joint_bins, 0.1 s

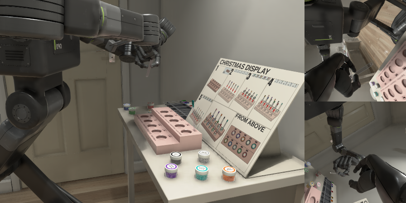R joints 92 49 -97 116 -7 26 70, 369 27 306, 17 73 -66, -33 67 66, 12, tips 15 28 125, 15 66 125, 6 44 74, -10 40 66, -21 39 60. L joints 50 50 -40 114 121 -82 -117, 353 106 236, 30 -67 -68, 91 41 0, 0, tips 18 -35 106, 18 -57 108, 7 -44 64, -10 -42 57, -22 -41 52. Torso joints 304. Base. Camera 488 -840 367, -13 96 -26, 99 13 0

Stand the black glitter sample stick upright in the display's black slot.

125 123 129 127 129 125 127 33 128 128 128 128 128 128 128 128 128 128 128 128 128 128 128 128 128 128 128 128 128 128 0 128 128 128 128 128 128 128 128 128 128 128 128 128 128 128 128 128 128 128
